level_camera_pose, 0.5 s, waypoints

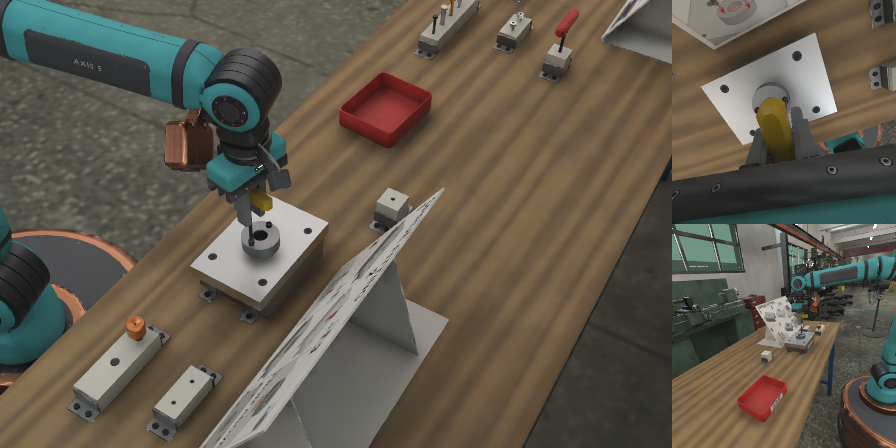R -108 889 848, -1 100 0, -67 0 -75, 17. Camera 1041, 1 73 68, 100 -2 0
R473722462499600500433500425017

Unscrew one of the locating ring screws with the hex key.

R473722462499600500450500414001
